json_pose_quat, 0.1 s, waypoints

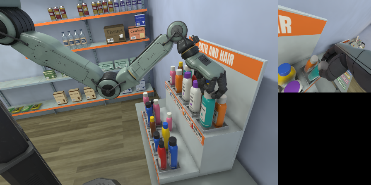R 506 -569 427, 13 -3 -99, -18 -98 0, 30, tips 20 31 148, 31 80 150, 8 81 150, -13 50 71. Base. Camera -33 -722 748, 60 62 -50, 66 -74 -12
{"arm": {"position": [0.506, -0.569, 0.427], "rotation": [0.008, 0.994, -0.089, 0.067], "gripper": 0.030, "thumb": [0.020, 0.031, 0.148], "index": [0.031, 0.080, 0.150], "middle": [0.008, 0.081, 0.150], "ring": [-0.013, 0.050, 0.071]}, "base": [0.000, 0.000, 0.000]}

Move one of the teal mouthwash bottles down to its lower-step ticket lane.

{"arm": {"position": [0.503, -0.546, 0.440], "rotation": [0.010, 0.993, -0.092, 0.072], "gripper": 0.016, "thumb": [0.023, 0.062, 0.137], "index": [0.029, 0.063, 0.145], "middle": [0.007, 0.063, 0.143], "ring": [-0.013, 0.050, 0.070]}, "base": [0.000, 0.000, -0.001]}
